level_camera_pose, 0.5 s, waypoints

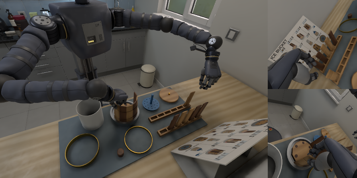R -64 494 417, 1 100 0, 58 -1 81, 3, tips 15 37 125, 24 55 126, 6 56 126, -10 43 56, -22 42 51. L 395 429 527, 0 100 0, 8 0 100, 18, tips 15 -30 125, 24 -64 126, 6 -63 125, -10 -40 66, -21 -39 59. Base. Camera 1530, 3 67 74, 100 -5 0
R484624354501600500558499581003t500500500i500500500m500500500r500500500l500500500 L599607382500600500508500600018t500500500i500500500m500500500r500500500l500500500 B500500500

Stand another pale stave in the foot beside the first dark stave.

R484624354501600500558500581016t500493500i500508500m500508500r500499503l500498504 L599607382500600500509500600018l500499498
